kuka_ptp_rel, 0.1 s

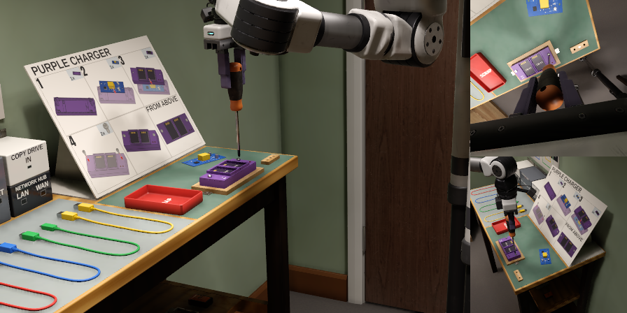R joints -54 99 73 127 71 98 -43, 595 -71 201, -1 0 -100, -54 -84 1, 33. Torso joints 614. Camera 292 1515 518, 18 -94 -29, -98 -18 -5

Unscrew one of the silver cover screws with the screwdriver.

PTP_REL {A1 -0.30, A2 0.48, A3 0.77, A4 0.10, A5 0.10, A6 -0.98, A7 -5.04}
GRIP(23.9)
